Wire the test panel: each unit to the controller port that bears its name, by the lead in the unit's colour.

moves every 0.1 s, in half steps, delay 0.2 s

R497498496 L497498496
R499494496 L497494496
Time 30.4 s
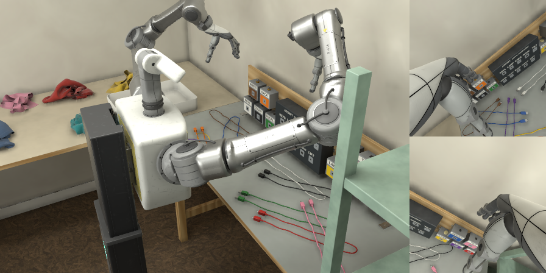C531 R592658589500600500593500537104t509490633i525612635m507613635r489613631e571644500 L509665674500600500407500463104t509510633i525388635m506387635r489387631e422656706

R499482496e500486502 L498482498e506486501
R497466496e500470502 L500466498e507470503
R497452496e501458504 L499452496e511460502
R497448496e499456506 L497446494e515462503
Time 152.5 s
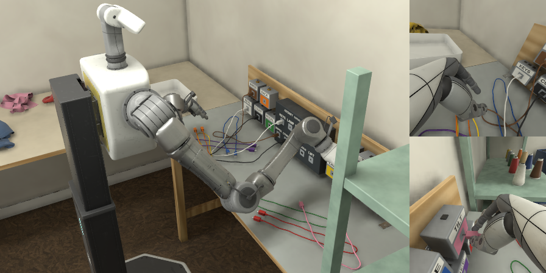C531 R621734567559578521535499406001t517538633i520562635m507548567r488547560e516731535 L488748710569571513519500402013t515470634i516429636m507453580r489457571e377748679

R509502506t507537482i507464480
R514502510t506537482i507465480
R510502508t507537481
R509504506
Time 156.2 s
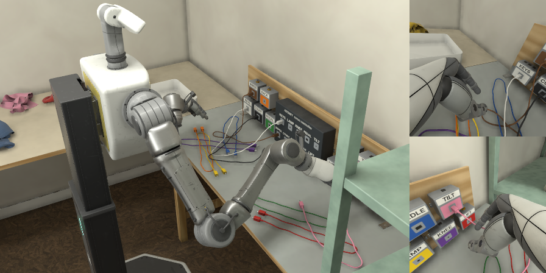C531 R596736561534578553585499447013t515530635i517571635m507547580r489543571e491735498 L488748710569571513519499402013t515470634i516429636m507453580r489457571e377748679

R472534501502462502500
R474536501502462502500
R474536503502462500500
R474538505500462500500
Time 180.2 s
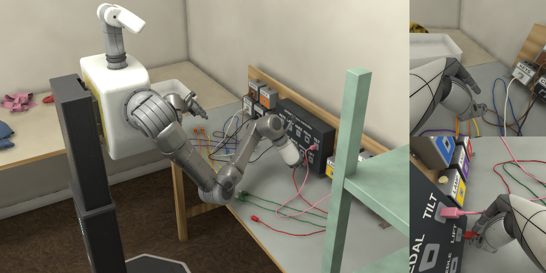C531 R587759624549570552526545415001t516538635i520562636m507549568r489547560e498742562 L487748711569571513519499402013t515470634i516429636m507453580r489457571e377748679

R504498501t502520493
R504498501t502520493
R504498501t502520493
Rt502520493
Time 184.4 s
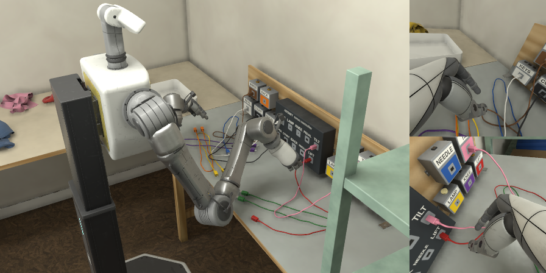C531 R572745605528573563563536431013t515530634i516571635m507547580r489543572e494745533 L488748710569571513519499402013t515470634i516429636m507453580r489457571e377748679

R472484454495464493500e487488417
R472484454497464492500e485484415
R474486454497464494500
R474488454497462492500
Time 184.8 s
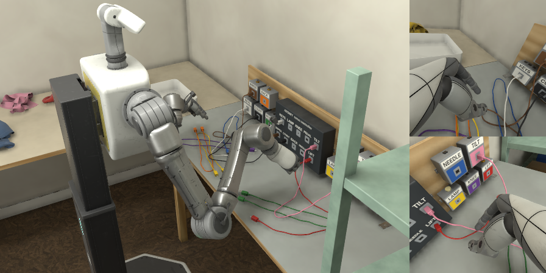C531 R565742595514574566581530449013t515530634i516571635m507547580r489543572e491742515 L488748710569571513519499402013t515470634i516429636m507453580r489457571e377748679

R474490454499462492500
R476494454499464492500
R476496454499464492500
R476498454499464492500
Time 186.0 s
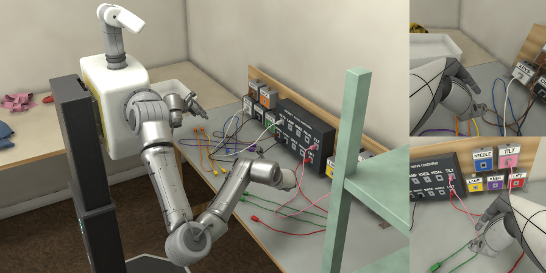C531 R549744566474577559596512526013t515530634i516571635m507547580r489543572e476712465 L488748710569571513519500402013t515470634i516429636m507453580r489457571e377748679

R481528459505464493500
R481534461505464493500
R484538464505464493500
R484542468505466493500e511498502
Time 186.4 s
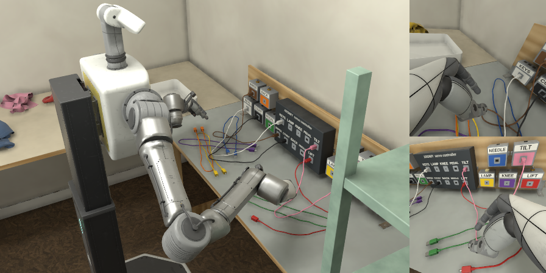C531 R545750557463577553586506551013t515530634i516571635m507547580r489543572e478697458 L488748710569571513519500402013t515470634i516429636m507453580r489457571e377748679

R485542474505468493500e506520511
R487538482503474495500e507528515
R492530489502482498500
R495516497
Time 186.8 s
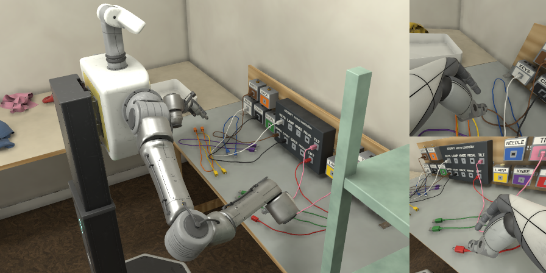C531 R542759551456576547573500569013t515530634i516571635m507547580r489543572e479699459 L488748710569571513519500402013t515470634i516429636m507453580r489457571e378748679

R496504501
hold
hold
hold
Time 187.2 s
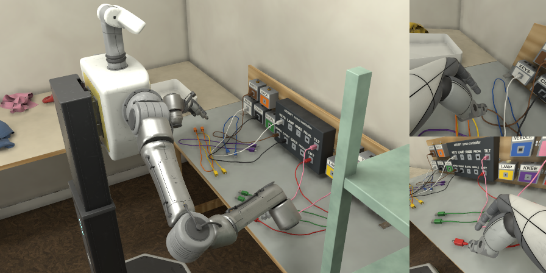C531 R542762550454576545570500571013t515530634i516571635m507547580r489543572e479701460 L488748710569571513519500402013t515470634i516429636m507453580r489457571e378748679

hold
R498498502
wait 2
R488510512500498500500
R476524523
R470532528500498498500
R468536528500496498500
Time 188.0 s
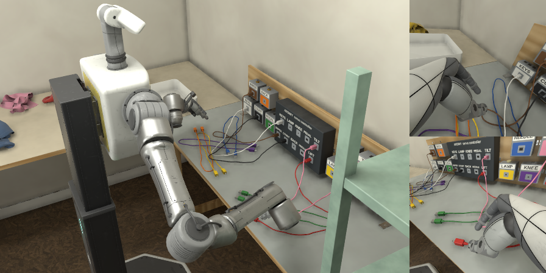C531 R541764552454576545570500572013t515530634i516571635m507547580r489543572e479703461 L488748710569571513519500402013t515470634i516429636m507453580r489457571e378748679

R474536523
R481530518500498500500
R488522512500498500500
R491516508
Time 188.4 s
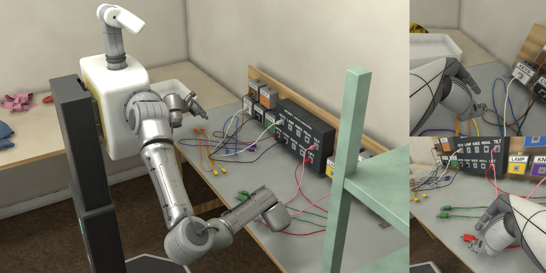C531 R535772557453577544568500573013t515530634i516571635m507547580r489543572e477708464 L488748710569571513519500402013t515470634i516429636m507453580r489457571e378748679

R494508503
hold
hold
hold
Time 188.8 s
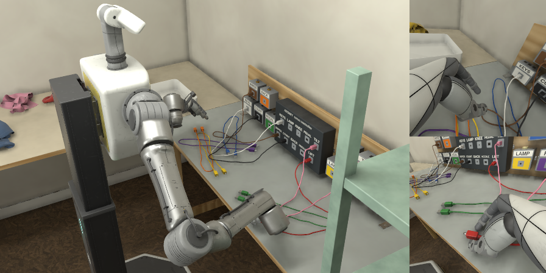C531 R534775558453577544568500574012t515531634i516571635m507547580r489543572e477710464 L488748710569571513519500402013t515470634i516429636m507453580r489457571e378748679

Rt500502500i500498500
Rt500503500i500496500
Rt500504500
Rt501504500i501496500
Rt501504500i501496500
Ri500496500
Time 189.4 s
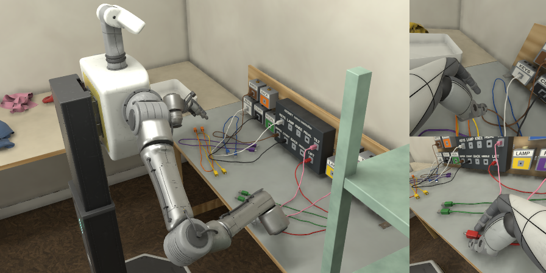C531 R534775558453577543568500574008t516533634i517567635m507547580r489543572e477710464 L488748710569571513519500402013t515470634i516429636m507453580r489457571e378748679

Rt501504500i500496500
hold
Rt500507498i501493498r500500499
Rt502521492i504479491m500500497r500500497
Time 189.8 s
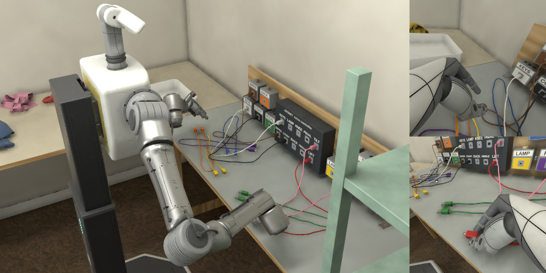C531 R534775558453577543568500574003t516536634i517564636m507547580r489543572e477710464 L488748710569571513519500402013t515470634i516429636m507453580r489457571e378748679

Rt503532486i506469484
Rt502524490i504476489m500500496r500500497
R502488498t501515495i502485494m500500497r500500497
R511470492t501515495m500500497r500500497
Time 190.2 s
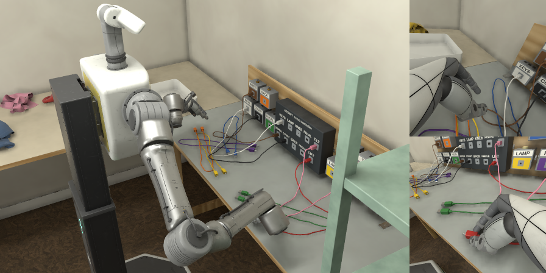C531 R534775558453577543568500574000t517538634i519562635m507547577r489543568e477710464 L488748710569571513519500402013t515470634i516429636m507453580r489457571e378748679

R522448488500504500500t501515495m500500497r500500497
R532428488500516500500t501515495m500500497r500501497
R540420487500526498500t501515495m500500497r500501497
R545418488500534500500t502517494i503482493m500500497r500501497
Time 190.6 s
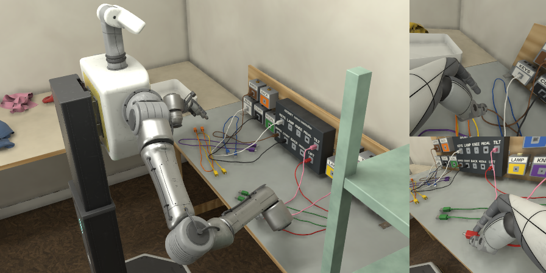C531 R539765556455577546571500570001t516538634i517562635m507547573r489544564e478704461 L488748710569571513519500402013t515470634i516429636m507453580r489457571e378748679

R547426490500536500500t502521492i504479491m500500497
R547436492500538500500t503525489i505475488m500501497r500501498
R547444492500538500500t503528488i504472486
R545452492500538498500t504531485i504468483m500501499r500502499
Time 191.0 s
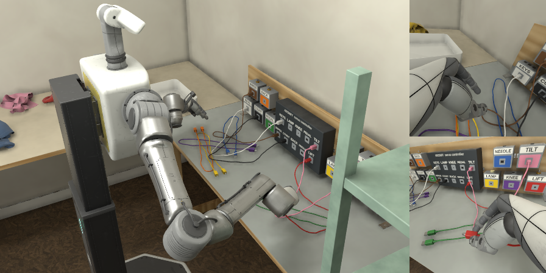C531 R550749554468577555587500549000t517538634i520562635m507547569r489545561e477696457 L488748710569571513519500402013t515470634i516429636m507453580r489457571e378748679

R546460494500538498500t504535483i507466481
R546466494500538500500t504534483
R548472494500538500500t504534483
R548478494500538498500t504534483
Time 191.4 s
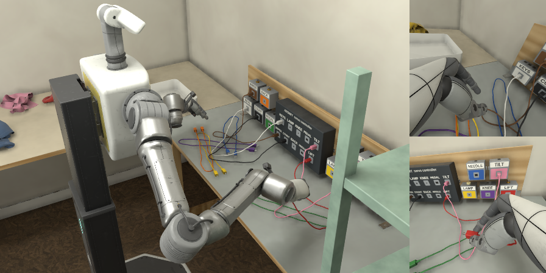C531 R561740552485577562597501524000t517539633i518562635m507548568r489547560e475702459 L488748710569571513519500402013t515470634i516429636m507453580r489457571e378748679

R548484496500540498500t504534483
R546486496500540498500t504534483
R546492496500538500500t504534483
R548496498500538500500t504534483
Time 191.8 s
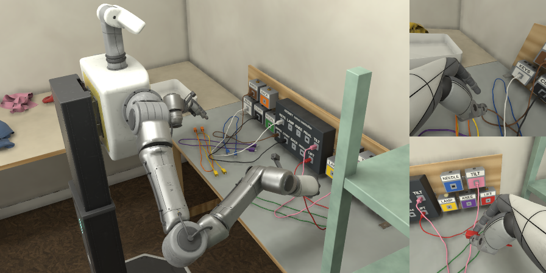C531 R572736551503577564600500495000t517539633i518562635m507548568r489547560e475715467 L488748710569571513519500402013t515470634i516429636m507453580r489457571e378748679

R548502498498538500500t504534483
R547504500498538500500t504534483
R547508502498538500500t504534483
R547512502498538498500t504534483
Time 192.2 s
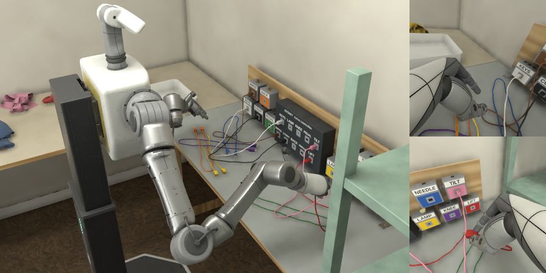C531 R584736550520577561595500468000t517539633i518562635m507548568r489547560e480726479 L488748710569571513519500402013t515470634i516429636m507453580r489457571e378748679

R547516504498538500500t504534483
R548520506498538500500t504534483
R548522506498540500500t504534483
R548526508498540500500t504533483
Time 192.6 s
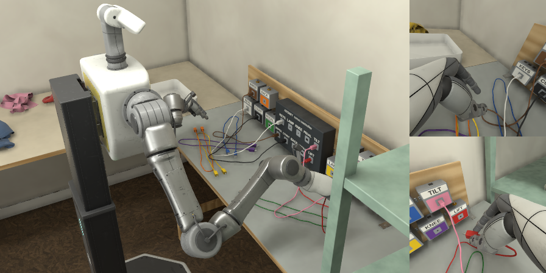C531 R595739549536577552582500443000t517539633i518562635m507548568r489547560e486735494 L488748710569571513519500402013t515470634i516429636m507453580r489457571e378748679

R548530510498538500500t504533483
R549532512498538500500t504533483
R549536514498538500500t504533484
R550540518498538500500t504533484e543502580
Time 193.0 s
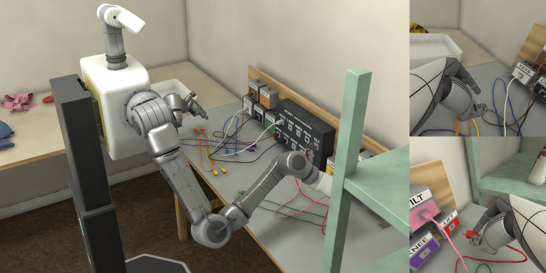C531 R607745550549577540563500422000t517539633i518562635m507548568r489547560e493740511 L488748710569571513519500402013t515470634i516429636m507453580r489457571e378748679

R548544520498534500500t504533484
R549546522498526500500t504534484
R542544521500514500500t504533484
R531536517500506500500t504533484
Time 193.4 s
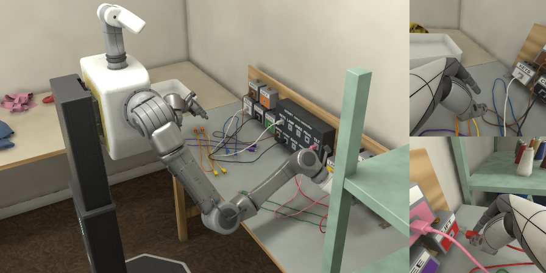C531 R618754553557578527542500409000t517539633i518562635m507548568r489547560e502740527 L488748710569571513519500402013t515470634i516429636m507453580r489457571e377748679

R518524511t504533484
R505510505t504533484
Rt503531486i506468483
Rt502523491i504475488m500501499r500500499
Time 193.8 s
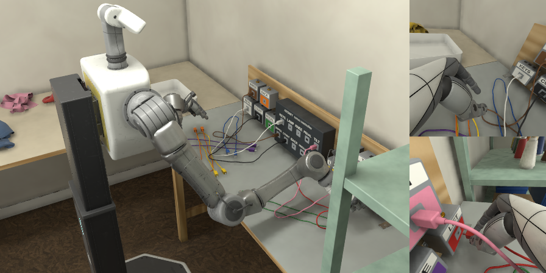C531 R624759555558578525540500408000t517539633i518562635m507548568r489547560e505739531 L488748710569571513519500402013t515470634i516429636m507453580r489457571e377748679

Rt501515495i503483493
Rt501514495i502484493
Rt501515495
R498498500t502515495
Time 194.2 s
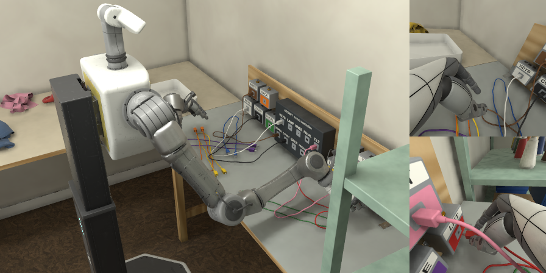C531 R623760555558578525540500408002t516538634i519562635m507549567r489547559e505739531 L488748710569571513519500402013t515470634i516429636m507453580r489457571e377748679

Rt502516495i502485494m500499501r500500501
Rt502516495
hold
hold
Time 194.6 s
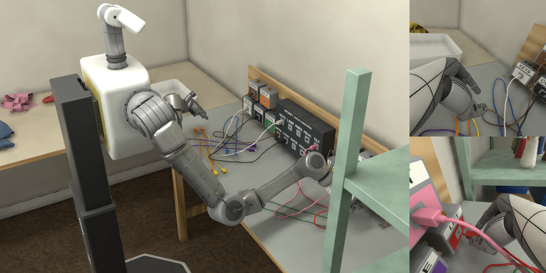C531 R623760555558578525540500408002t516537634i518562635m507549567r489547560e505739531 L488748710569571513519500402013t515470634i516429636m507453580r489457571e377748679

R506498499
R512500500
R511500502500502502500
R507500503
R505496503500500500500
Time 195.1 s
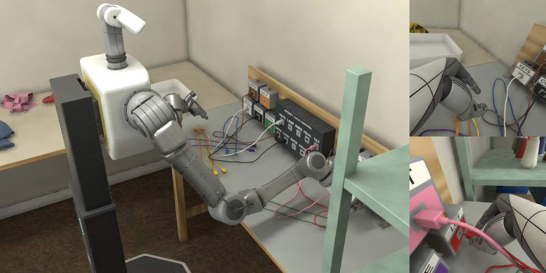C531 R625760555558578525540500408002t516537634i518562635m507548568r489547560e506738532 L488748710569571513519500402013t515470634i516429636m507453580r489457571e377748679

R502496502
R504498501
R507498503
hold
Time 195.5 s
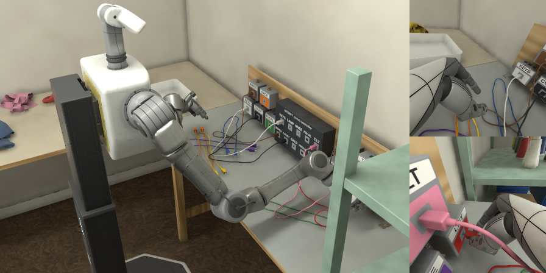C531 R626760556557578525539500408002t516537634i518562635m507548568r489547560e508737533 L488748710569571513519500402013t515470634i516429636m507453580r489457571e377748679

Rt503520493i503482493
Rt503524491i504478491
Rt504528488i505475488
Rt504533484i506469484
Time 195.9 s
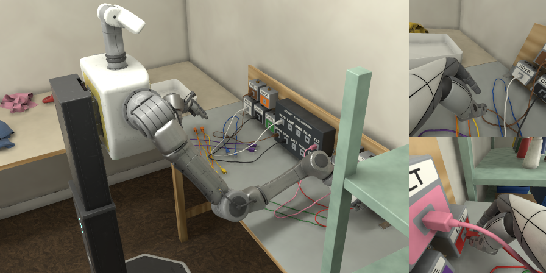C531 R627760556557578525539500408002t516537634i517562635m507548568r489547560e508737534 L488748710569571513519499402013t515470634i516429636m507453580r489457571e377748679

R505500503t505537482i507466481
R507502507t505536482
R506502509t505536482
R506502509t505536482i507465480
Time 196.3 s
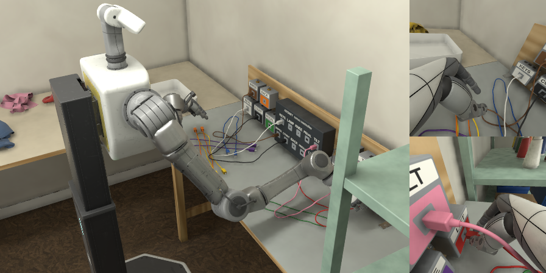C531 R627760556557578525539500408001t517538633i518561635m507548568r489547560e508736534 L487748710569571513519500402013t515470634i516429636m507453580r489457571e377748679

R509502506t505535482
Rt505535482
R509498505t505535482
R509498506t505535482
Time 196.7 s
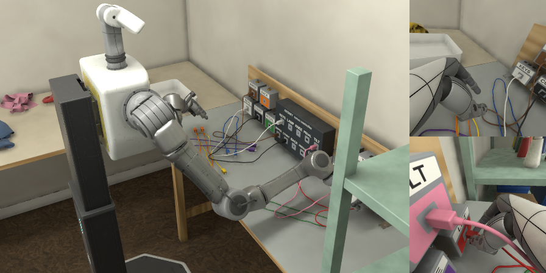C531 R628760557557578525539500408000t517539633i517562635m507548568r489547560e509736535 L488748710569571513519500402013t515470634i516429636m507453580r489457571e378748679

R510500508t505535482
Rt504535482
R503498504t504535482
R496496499t504535482e498500488
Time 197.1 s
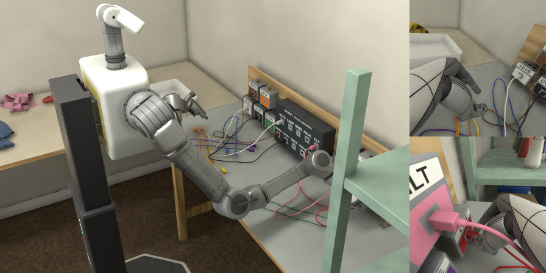C531 R629760557557578524539500408000t517539633i517562635m507548568r489547560e510736535 L487748710570571513519500402013t515470634i516429636m507453580r489457571e378748679

R496496499t504535482
Rt504536482
R496496501t503532485i506468483
Rt504536482i507465480
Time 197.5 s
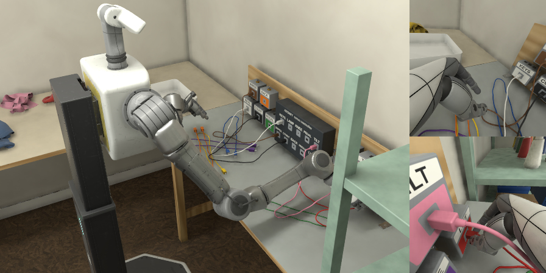C531 R628760557557578525539500408000t517539633i518562635m507548568r489547560e509736534 L488748711569571513519499402013t515470634i516429636m507453580r489457571e377748679

Rt503528488i505473487 L494498503
Rt501510497i501490497 L478498514500508500500
R498498502t500499500i500501500 L460496527500518502500
R500498502 L447492536500526502500e408446555
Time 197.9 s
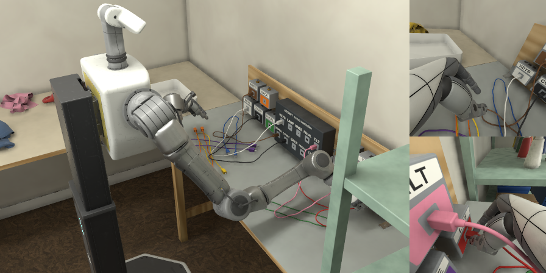C531 R628760557557578525539500408001t517538633i517562635m507548568r489547560e509736534 L487748711569571513519499402013t515470634i516429636m507453580r489457571e375747680

R500498502 L446492538500532502500e396428565
Rt500500499i500500499 L447492536500536502500
R494496499t500498500i500502500 L451492533500536502500
R476478492t499494500i499505500m500499503r500499503 L455492530500536502500
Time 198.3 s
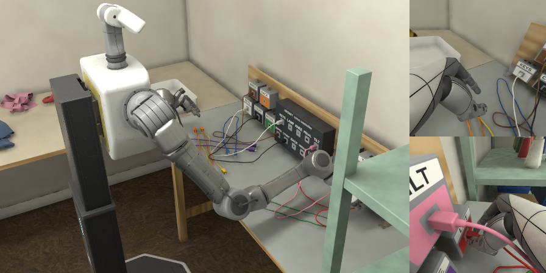C531 R628760557557578525539500408004t516536633i517564635m507548568r489547560e509736534 L477747718569572499498500400013t515470634i516429636m507453580r489457571e353733692

R456460483500498500500t499494501i499506500m500500505r500497506 L457494530500536502500
R432446484500494498500t499496501m500497505r500497507 L457494530500536502500
R415442491501490496500t500499501i500501501m499499507r500498507 L458492528500536502500e451382555
R405444503501488496500m499501505 L460492527500536502500
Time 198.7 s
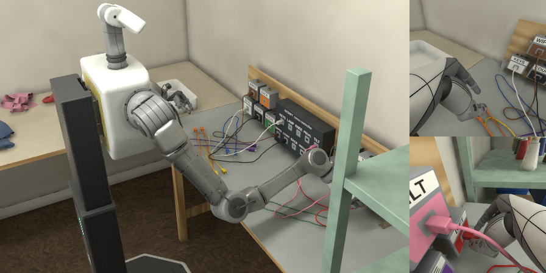C531 R622754555557578526541500409012t515531634i517570635m507548572r489545565e504739529 L467746724565573480471500404013t515470634i516429636m507453580r489457571e337711703

R401448515502488498500i500499500m500501505r500500503e446524473 L460492529500536502500
R403454527502488498500e452520482 L460492529502536502500
R405458535502488498500m500500502e454520492 L460492529502536502500
R404464543502490498500m500500501e456520504 L459494530502534502500
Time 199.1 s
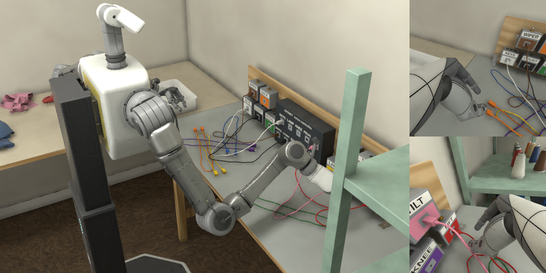C531 R602742558557576531548500412012t515531634i517571636m507547578r489543571e492744523 L458745729556575464446499416013t515470634i516429636m507453580r489457571e331684714

R405470549504490497500e460520513 L457492530502534502500
R409476559504488499500m500500501e461518521 L453492533500536502500
R411480562502488500500e464516527 L449490533500534502500
R415488568502490498500e465516533 L451490531500526500500
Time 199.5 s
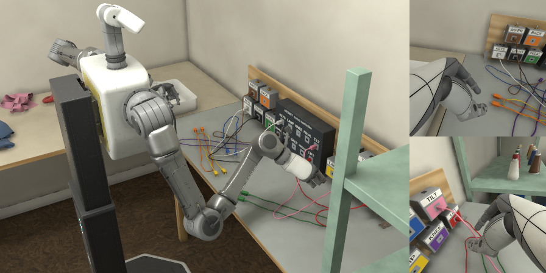C531 R582735568557574537555500416012t515531634i517571635m507547580r489543571e482749525 L449744736544576452426500432013t515470634i516429636m507453580r489457571e336660723

R415496572502492498500e464516537 L457492524500516500500
R418502575502492498500e462514539 L474494513500508500500
R421510579502490500500e458512540
R425522580502492500500e456514536
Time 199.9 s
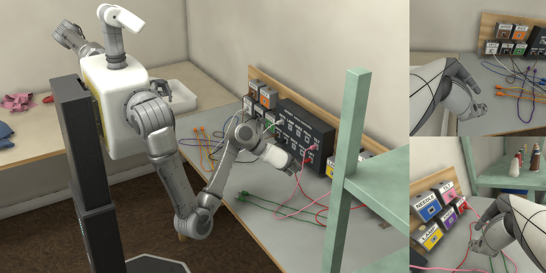C531 R564733583556572541560499420012t515531634i517571635m507547580r489543571e474752533 L439742742535576446416500446013t515470634i516429636m507453580r489457571e341649726

R428530578502492500500e453512533
R430540575502492500500e448510527
R433548569502494500500e449508521
R445548556e456504514
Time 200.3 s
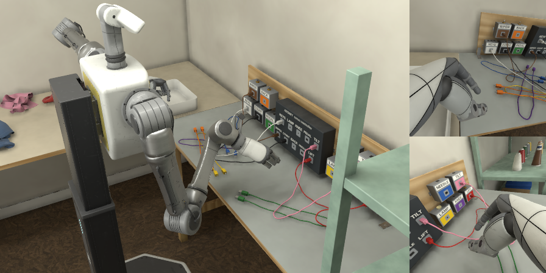C531 R548738600554572544564499423012t515531634i517571635m507547580r489543571e464754540 L438742743535576445416499446013t515470634i516429636m507453580r489457571e341649726

R456542540502498500500e467502508
R475526521
hold
hold
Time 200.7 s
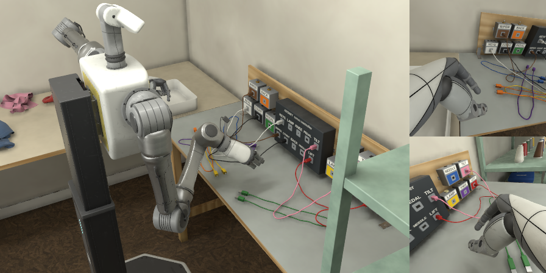C531 R537747612554571546565499424012t515531634i517571635m507547580r489543571e457755541 L438743742535576445416499446013t515470634i516429636m507453580r489457571e341649726

hold
R500498498
hold
R501498496 L501498496
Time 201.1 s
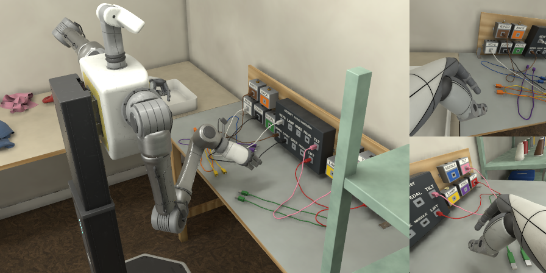C531 R537748612553571546566500425012t515531634i517571635m507547580r489543571e457755541 L438742742535576445416499446013t515470634i516429636m507453580r489457571e341649726

hold
hold
hold
B500498499
B501491498
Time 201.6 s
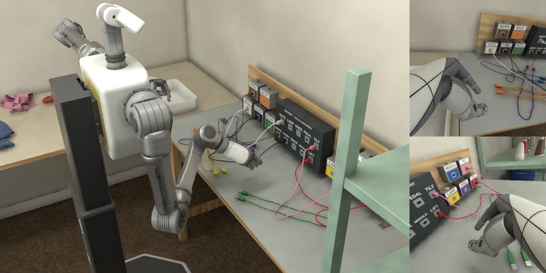C531 R537748612553571546566500425012t515531634i517571635m507547580r489543571e457755541 L439743742535576445416499446013t515470634i516429636m507453580r489457571e341649726

R499500496 B501481497
B502470495
B502461493
L501494492 B502452491
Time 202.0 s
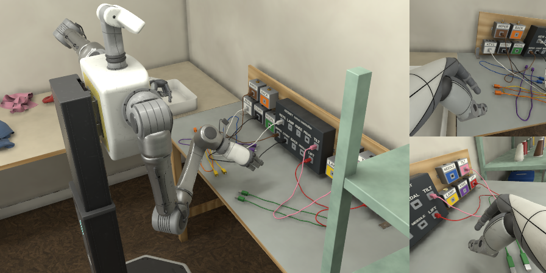C531 R539748607554571546565499424012t515531634i517571635m507547580r489543571e460755534 L442743738534576445415499447013t515470634i516429636m507453580r489457571e346649721

B503446490
B504440489
B504436489
B503432488
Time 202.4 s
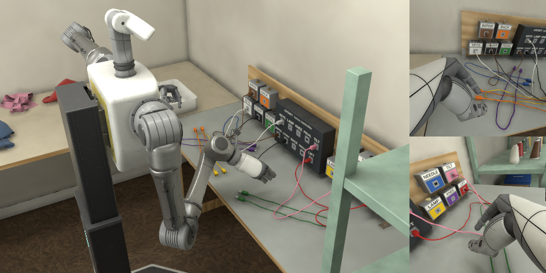C531 R550748584555571544563500422012t515531634i517571635m507547580r489543571e469755513 L457742718533576444414500449013t515470634i516429636m507453580r489457571e361649703

B503431488
B503432487
B503433488
B503437488
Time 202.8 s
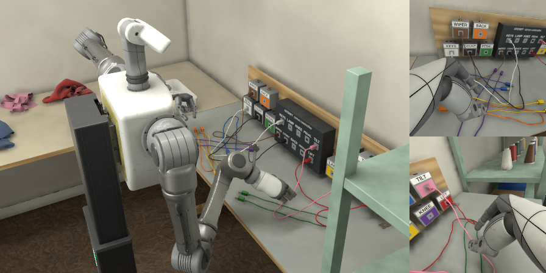C531 R564748553556571543560500420012t515531634i517571635m507547580r489543571e481755485 L476742690531576443412499452013t515470634i516429636m507453580r489457571e379649678

B503442490
B503448491
B503456492
B502465493
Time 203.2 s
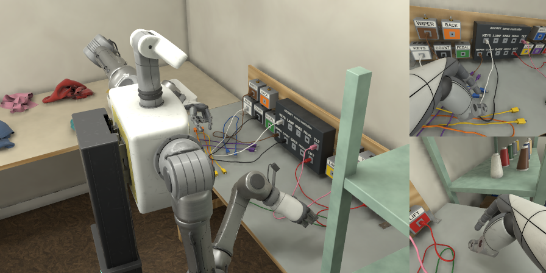C531 R576748525558571541558500418012t515531634i517571635m507547580r489543571e490755461 L492742665529576442411499455013t515470634i516429636m507453580r489457571e395649657

B501474495
B501484497
hold
hold
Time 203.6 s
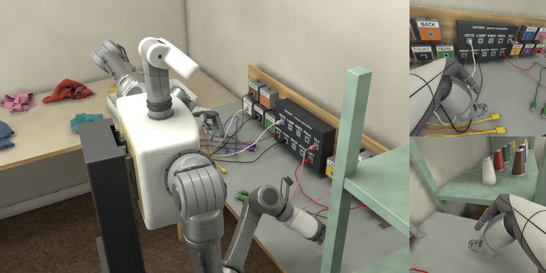C531 R582748509559571540556500417012t515531634i517571635m507547580r489543571e493755449 L500742651528576442410499457013t515470634i516429636m507453580r489457571e402649647

L498504502 B500500500
L499522494
L503544485
L507564481502502500500
